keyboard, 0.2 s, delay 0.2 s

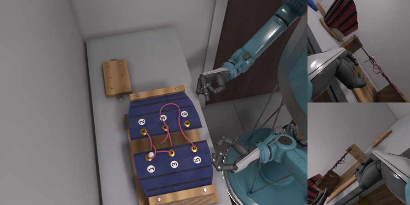R 153 862 540, -21 0 -98, -98 -1 21, 0, tips 21 44 80, 18 47 124, 6 44 74. L 150 845 354, -90 -10 43, 43 0 90, 14, tips 17 -26 106, 17 -67 107, 6 -44 75. Base. Camera 1674, -2 85 52, 100 3 0

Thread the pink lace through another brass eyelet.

L> a20 r8 s6 i1 j1
